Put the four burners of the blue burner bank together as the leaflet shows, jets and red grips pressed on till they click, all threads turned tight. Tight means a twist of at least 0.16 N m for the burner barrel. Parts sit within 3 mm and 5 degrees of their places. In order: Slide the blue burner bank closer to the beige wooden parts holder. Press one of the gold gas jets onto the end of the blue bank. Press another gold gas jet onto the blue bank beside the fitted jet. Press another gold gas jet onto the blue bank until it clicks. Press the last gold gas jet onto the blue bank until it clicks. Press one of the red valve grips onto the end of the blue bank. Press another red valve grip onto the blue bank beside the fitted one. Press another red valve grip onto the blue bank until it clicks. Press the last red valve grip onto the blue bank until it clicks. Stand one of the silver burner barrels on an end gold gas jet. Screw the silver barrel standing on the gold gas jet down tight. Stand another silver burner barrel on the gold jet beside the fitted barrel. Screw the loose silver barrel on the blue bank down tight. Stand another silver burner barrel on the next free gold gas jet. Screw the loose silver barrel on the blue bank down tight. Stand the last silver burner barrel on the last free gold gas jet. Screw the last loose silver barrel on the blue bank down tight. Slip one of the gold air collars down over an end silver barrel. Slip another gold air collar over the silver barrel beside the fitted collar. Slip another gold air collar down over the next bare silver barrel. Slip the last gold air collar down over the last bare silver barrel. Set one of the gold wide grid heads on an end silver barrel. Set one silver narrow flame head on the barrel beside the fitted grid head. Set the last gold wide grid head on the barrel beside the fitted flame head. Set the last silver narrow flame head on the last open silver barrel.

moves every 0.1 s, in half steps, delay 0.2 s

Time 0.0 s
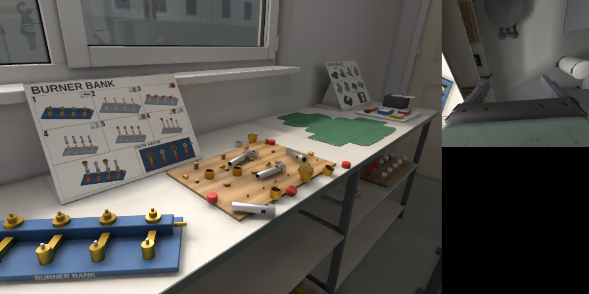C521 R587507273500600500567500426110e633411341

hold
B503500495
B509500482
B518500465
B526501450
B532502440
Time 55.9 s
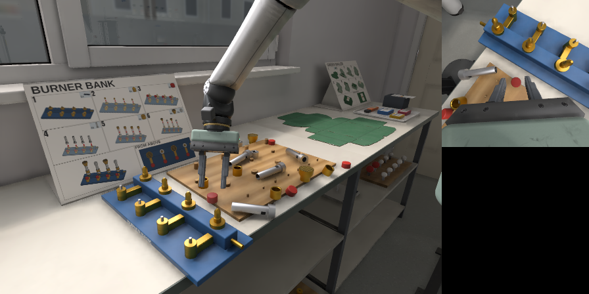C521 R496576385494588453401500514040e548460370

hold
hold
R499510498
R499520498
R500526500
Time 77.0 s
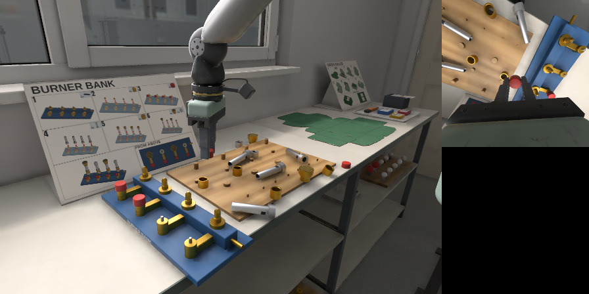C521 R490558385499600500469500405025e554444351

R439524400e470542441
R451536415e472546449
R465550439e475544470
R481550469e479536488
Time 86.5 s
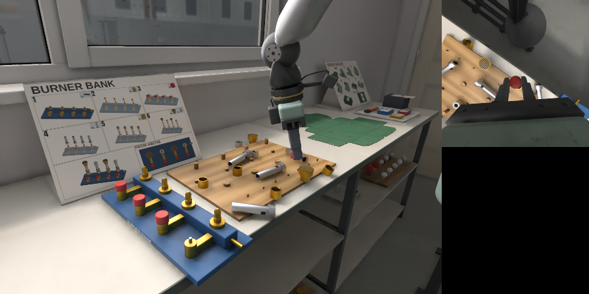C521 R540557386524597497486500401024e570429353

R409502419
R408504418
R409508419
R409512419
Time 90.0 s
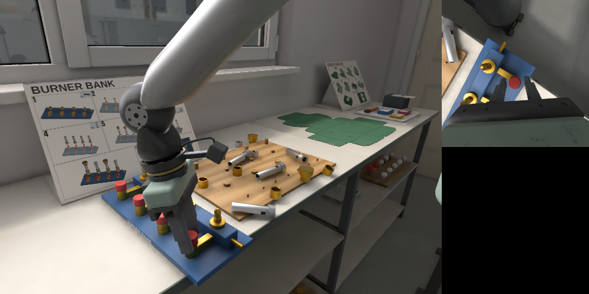C521 R489576341524597496486500401038e544461334

R520438524498498492500
R540428552499498483496
R561446577499496474500
R574476595497494466500
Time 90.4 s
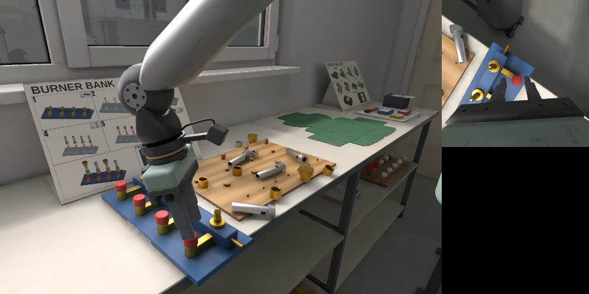C521 R492565345528596496487500401038e547454337

R578506600496496464500
R575528597497496466500
R558550575499496474500
R537560549499496483500
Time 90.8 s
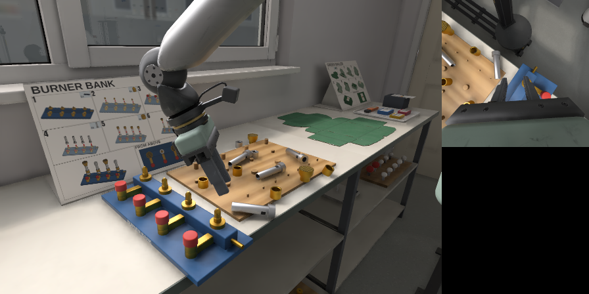C521 R508562365550586495490500400034e545457347

R519550522500498491500
R505534506
R500518500500500500500
R500506500
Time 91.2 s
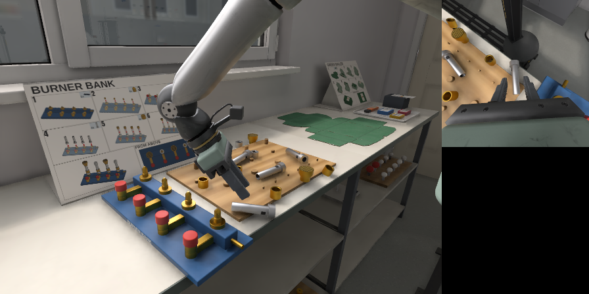C521 R515573375560580496492500400034e541465351

hold
hold
hold
R500510500
R502522499
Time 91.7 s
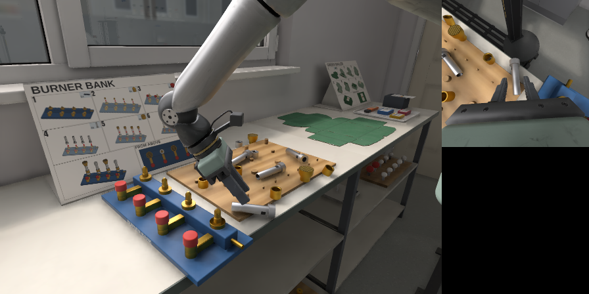C521 R515574375560580495492500400034e541466351

R502530499
R500530500
R500524500
R500518500
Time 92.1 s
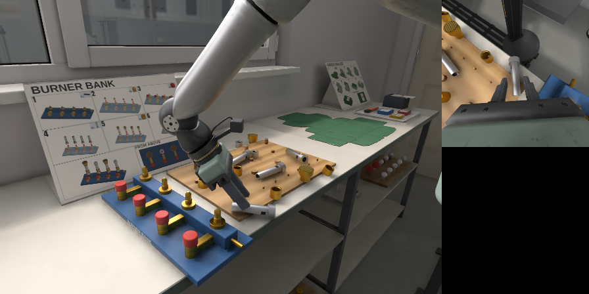C521 R515579375560580495492500400034e540470352

hold
hold
hold
hold
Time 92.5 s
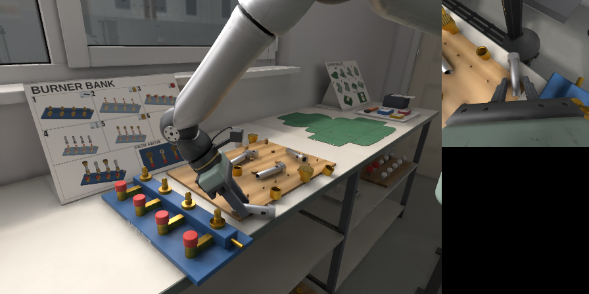C521 R515582375560580495492500400034e539471352

hold
R500500500500500500466
hold
hold
hold
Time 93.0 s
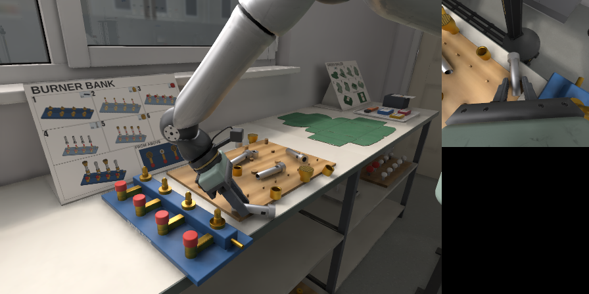C521 R515582375560580495492500400019e539471352

R500492500
R499474503
R490448507501496506500e515460489
R473420513500488518500
R452410520499478531500
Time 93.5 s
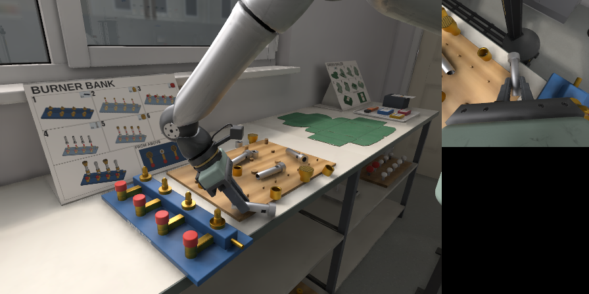C521 R515578375559581496493500400019e541467351

R430420533498468547500
R414436539493462556500
R407448537489460561500
R406462536484460561500
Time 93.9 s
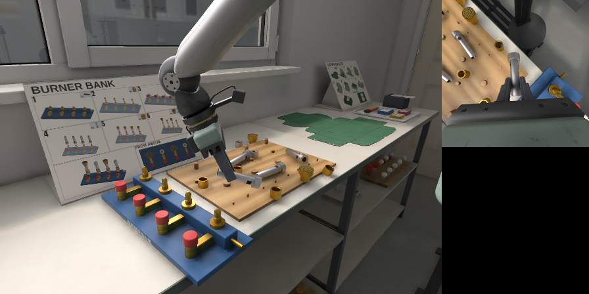C521 R502561381533594504513499401019e551449352

R407470533479460559500
R408476530474460557500
R407480529469460557500
R409484528466460554500
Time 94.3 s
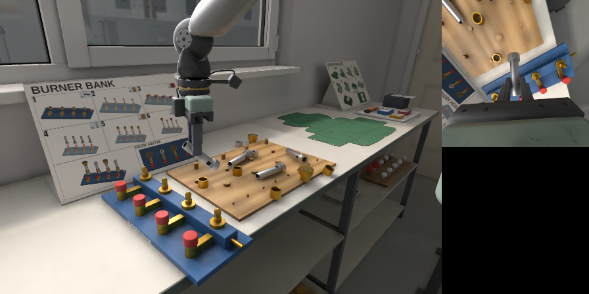C521 R482552388488599493543499410019e559443369

R413486526461460549500
R423488523461462543500
R435494522464468537500
R454502515473478526500
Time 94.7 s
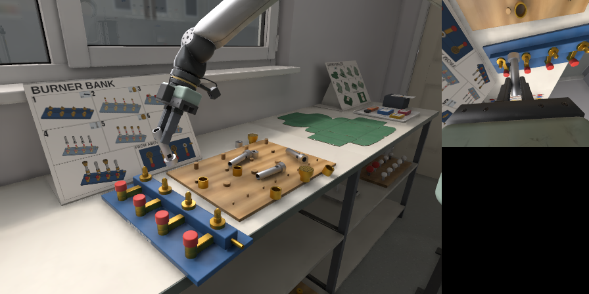C521 R462549394460583461569499428019e561460396

R476512509483488515500
R490510502490496507500
hold
R500502500
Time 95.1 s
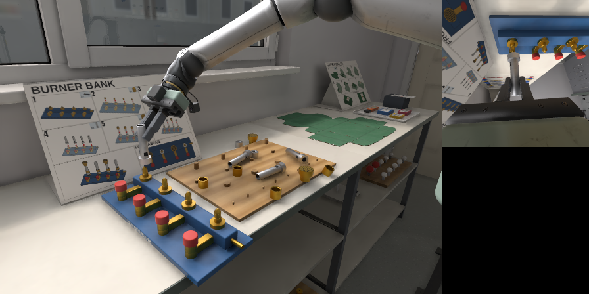C521 R454550397454567441579500439019e559476403

hold
hold
hold
R502502499
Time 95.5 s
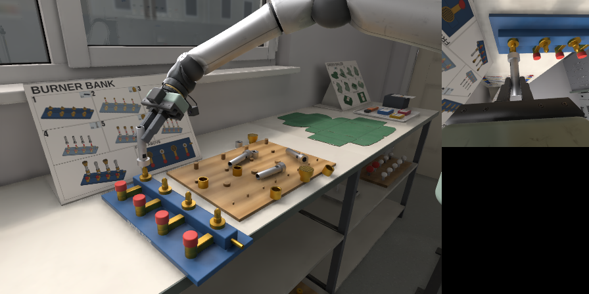C521 R454550397454566441579500438019e559476403

R504508498
R503514501
R501518502
R500520500
R501520497
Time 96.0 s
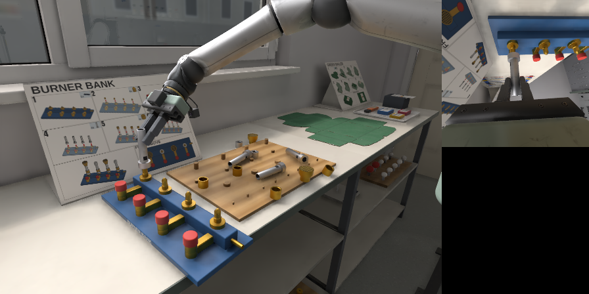C521 R454552397454566441579500438019e559477404

R500516500
R500512500
R500506500
hold
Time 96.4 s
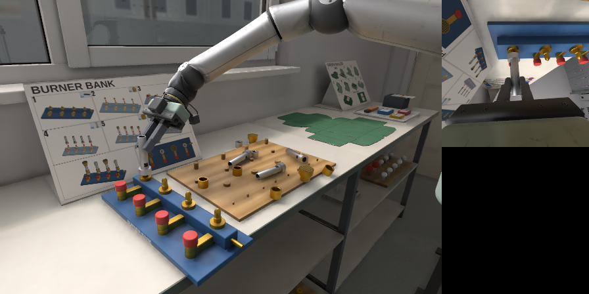C521 R454556397454566441579500438019e559480404

R501502502500498500500
hold
R500502500500500500500
hold
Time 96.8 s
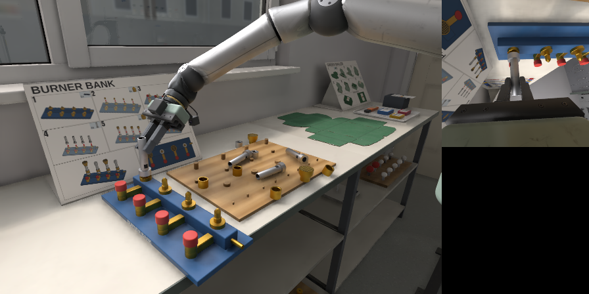C521 R454557397454566440579500439019e558480404

R500500500
hold
hold
hold
R500500500500500500513
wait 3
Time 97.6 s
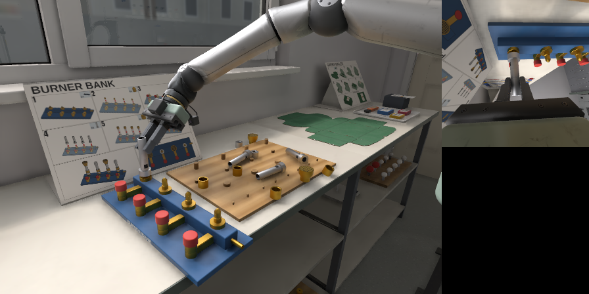C521 R454557397454566441579500439032e558480404

R500500500502500499500
R502502499531494476500
R504502500567488450500
R500496500587486441500
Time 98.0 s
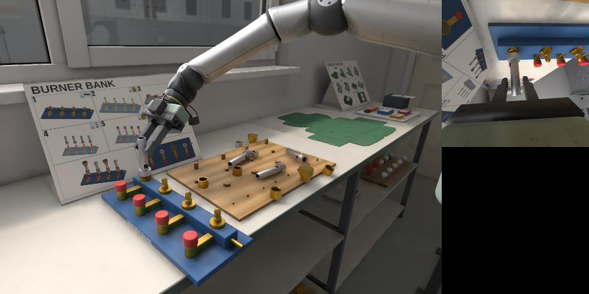C521 R455558397461575446580499440032e556478400

R500496504592484441500
R498494501568452466500
R496494497531410490500
R503496505508390498500
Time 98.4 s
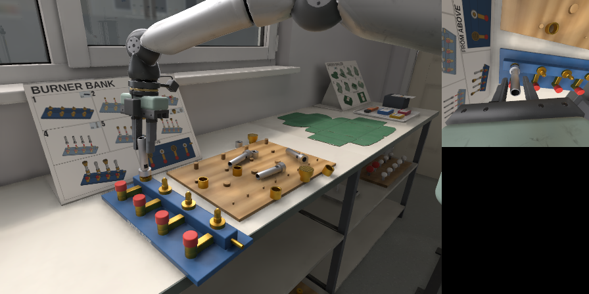C521 R454557397499600497591500460032e540481373

R500500500500384500500
R499500498500384500500
R501502502500386500500
R499500498500396500500
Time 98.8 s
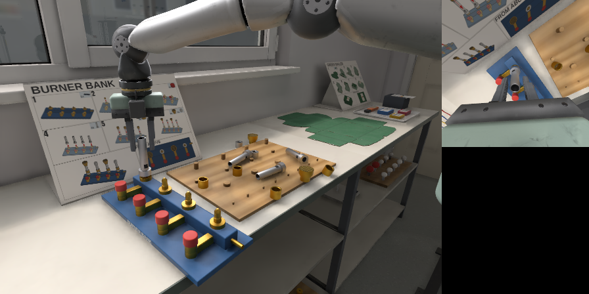C521 R455556397500600500590500544032e541482374

R500500500500412500500
R500500500500446500500
R500500500500480500500
hold
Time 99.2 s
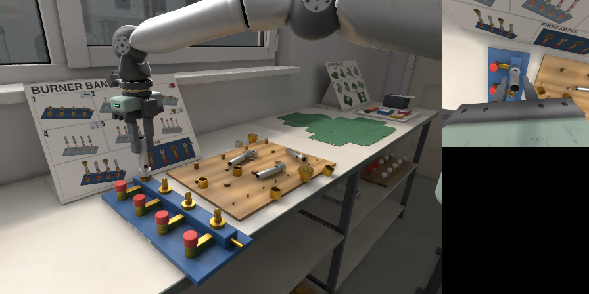C521 R455556397500600500546500589032e541483375

hold
R500500500500502500468
hold
hold
hold
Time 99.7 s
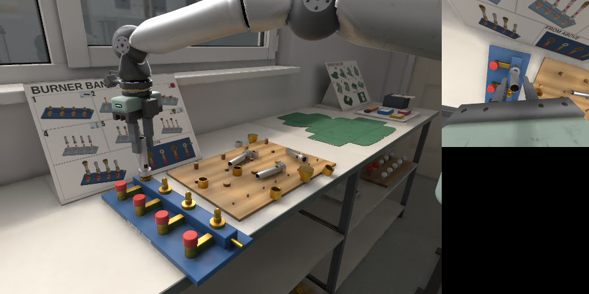C521 R454556397500600500545500589019e541483375

R500500500500518500500
R500500500500562500500
R498500501500596500500
R498500501500610500500
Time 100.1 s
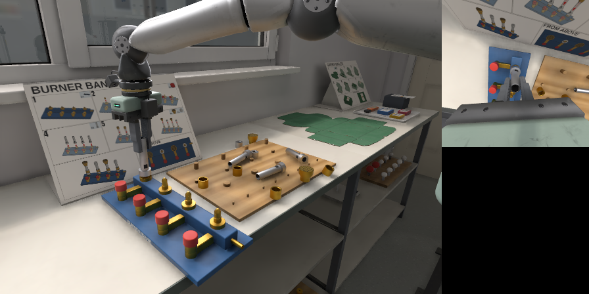C521 R454556397500600500563500577019e541483375

R498500501500612500500
R498500501500610500500
R500500500500612500500
R500500500500612500500
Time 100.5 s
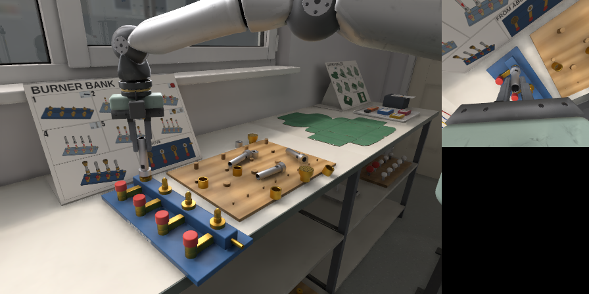C521 R454557397500600500600500504019e540483373

R501500502500612500500
R500500500500612500500
R500500500500612500500
R500500500500612500500
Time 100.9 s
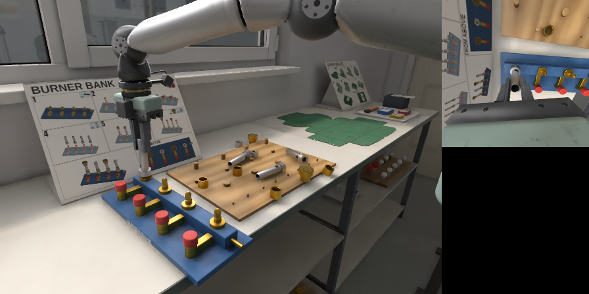C521 R454557397500600500568500427019e540483371

R500500500500612500500
R500500500500610500500
R500500500500610500500
R500500500500612500500
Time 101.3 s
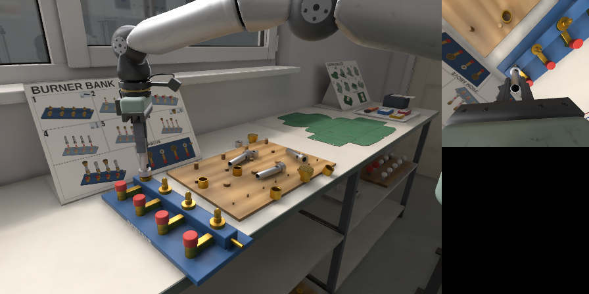C521 R454557397500600500489500401019e539483369

R500500500500612500500
R500500500500612500500
R500500500500612500500
R500500500500610500500
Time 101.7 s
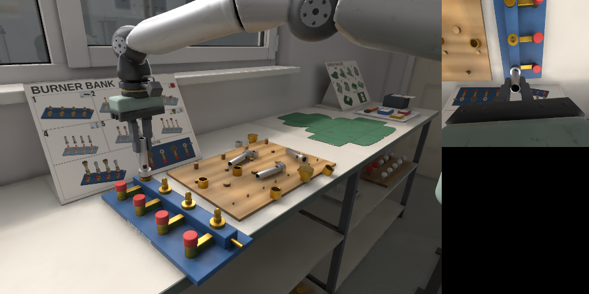C521 R454557397500600500417500444019e538483368

R500500500500612500500
R499500498500612500500
R499500498500612500500
R499500498500612500500
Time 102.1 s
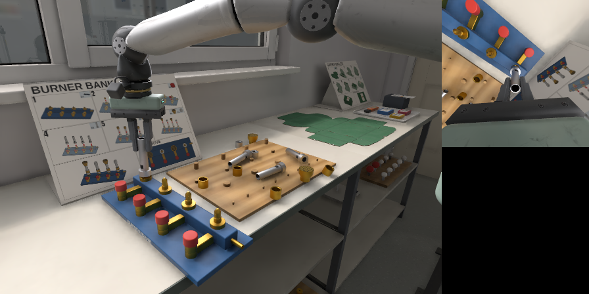C521 R454557397500600500403500526019e538484366

R499500498500610500500
R499500498500612500500
R499500498500612500500
R500500500500612500500
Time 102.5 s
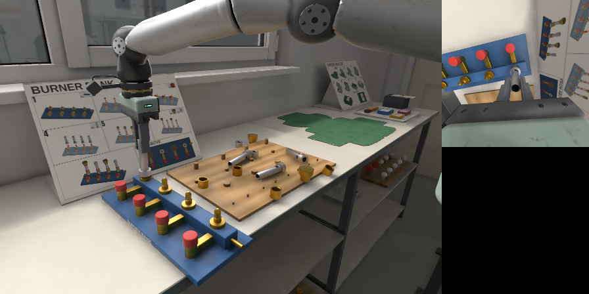C521 R454557397500600500457500590019e537484364

R498500501500594500500
R498500501500550500500
hold
hold
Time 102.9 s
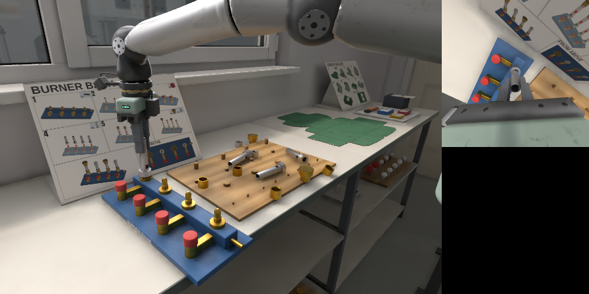C521 R454557397500600500520500598019e537485363

R500500500500500500500
hold
hold
hold
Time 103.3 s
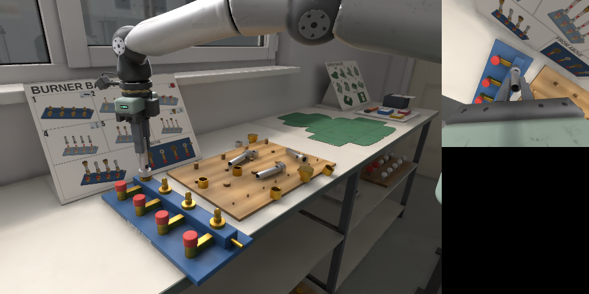C521 R454557397500600500521500598019e537485363

R500500500500490500510
R498500501500450500500
R498500501500406500500
R500500500500386500500
R500498500500384500500
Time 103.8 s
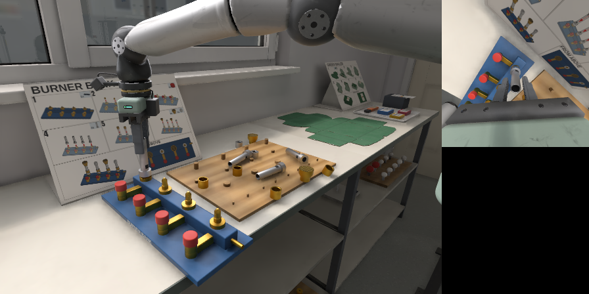C521 R454557397500600500483500599029e537485364

R500500500500384500500
R500500500500384500500
R502500499500384500500
R500500500500384500500
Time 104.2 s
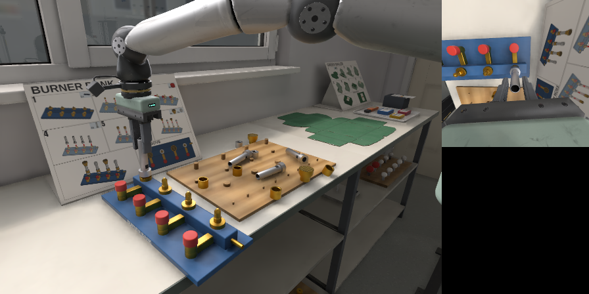C521 R454557397500600500412500548029e538484365

R500500500500384500500
R500500500499382498500
R500500500500384500500
R501502502500384500500
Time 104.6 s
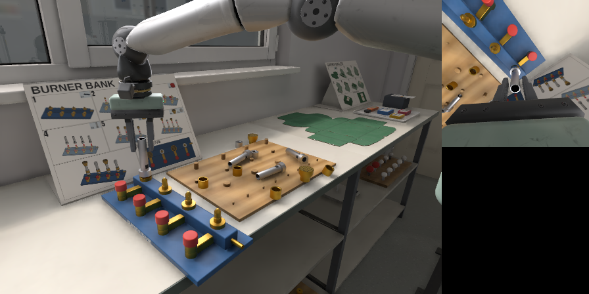C521 R454557397500600500408500461029e538483368

R502500499500384500500
R500500500500384500500
R500498500500384500500
R500500500500384500500
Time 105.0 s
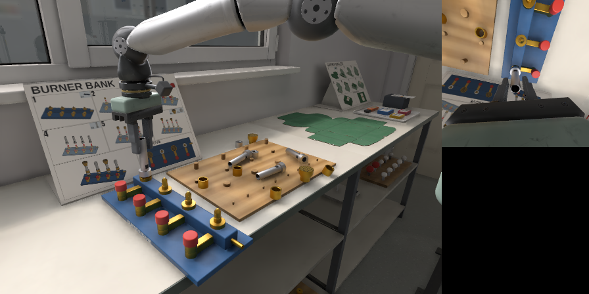C521 R454557397500600500473500404029e539483370

R500500500500382500500
R500500500500384500500
R500500500500384500500
R500500500500384500500
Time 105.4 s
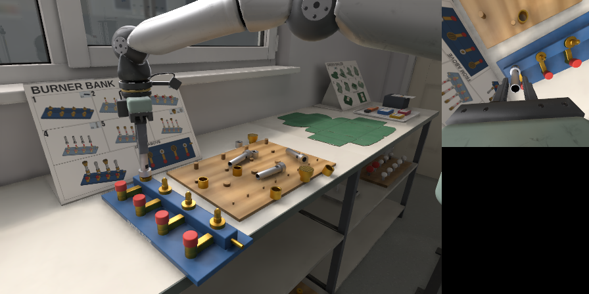C521 R454557397500600500558500419029e540483372

R500500500501384502500
R500500500501384502500
R500500500500384500500
R499502498500392500471
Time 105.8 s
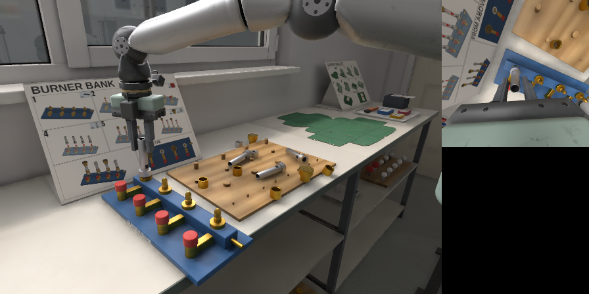C521 R454557397500600500600500494029e540482374

R499500498500432500500
R500498500
hold
R500498500500508500500
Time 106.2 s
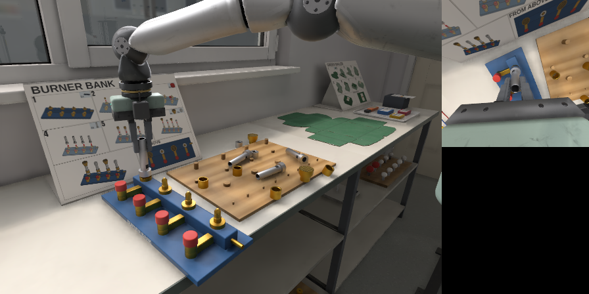C521 R454557397500600500589500545019e541483375

R500498500500550500500
R500498500500594500500
R500498500500612500500
R500498500500616500500
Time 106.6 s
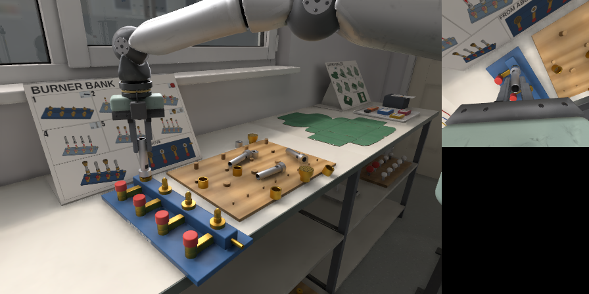C521 R454557397500600500600500510019e540483374

R500498500500618500500
R500498500500618500500
R500498500500616500500
R500498500500616500500
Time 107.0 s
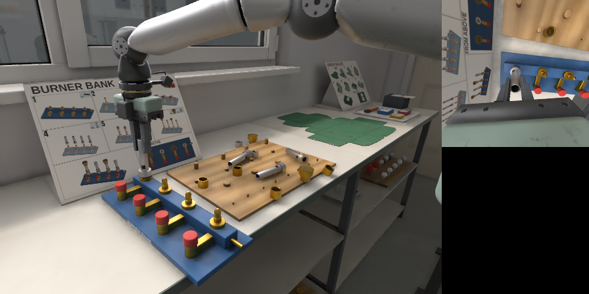C521 R454557397500600500569500428019e540483372

R500498500500616500500
R500498500500616500500
R500498500500616500500
R500498500500616500500
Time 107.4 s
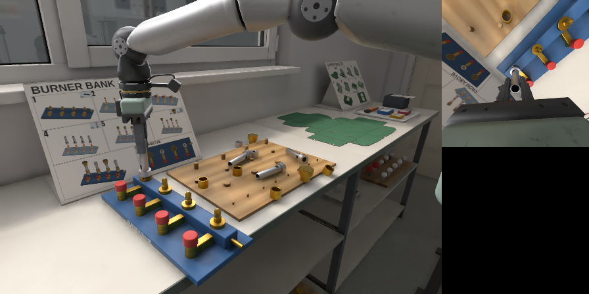C521 R454557397500600500487500401019e539483370

R500498500500616500500
R500498500500616500500
R500498500500618500500
R500498500500618500500
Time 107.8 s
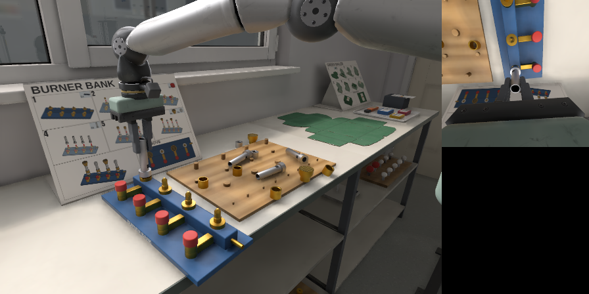C521 R454557397500600500415500448019e538484368

R500498500500616500500
R500498500500616500500
R500498500500616500500
R500498500500616500500
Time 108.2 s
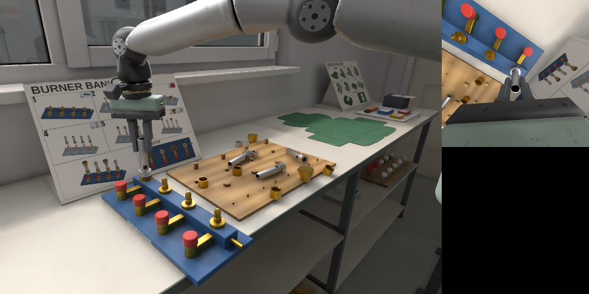C521 R454557397500600500406500535019e538484366

R500498500500618500500
R500498500500608500500
R500498500500566500500
R500498500500522500500
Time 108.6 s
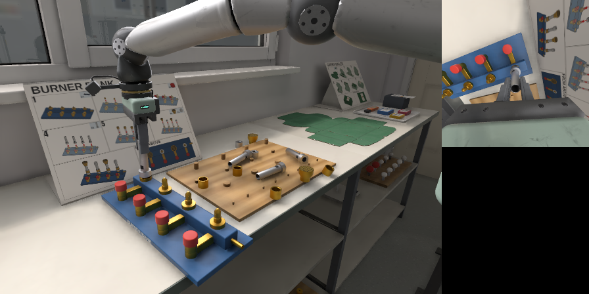C521 R454557397500600500466500594019e537485365

R500498500500504500500
hold
hold
hold
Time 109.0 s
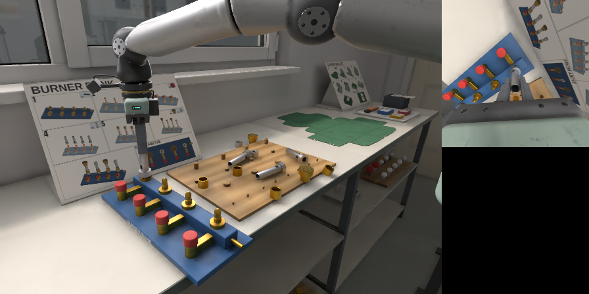C521 R454557397500600500476500597019e537485364

hold
R500496500
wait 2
R500496500500450500510
R500496500500400500500
R500498500500384500500
R500502500500384500500
R500502500500384500500
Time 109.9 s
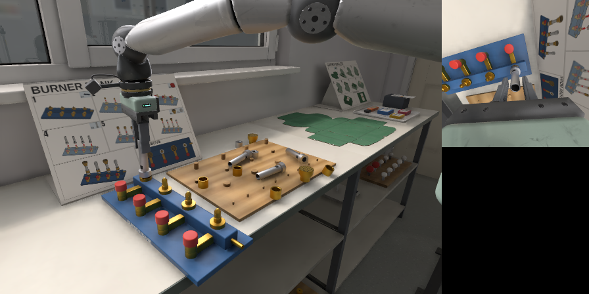C521 R454557397500600500425500566029e538484365

R502500499500384500500
R502500499500382500500
R500500500500384500500
R500500500500384500500
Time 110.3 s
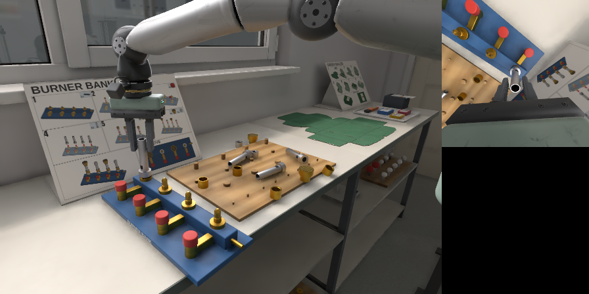C521 R454557397500600500402500483029e538483367

R500500500500384500500
R500500500500384500500
R500502500502384499500
R500500500502384499500
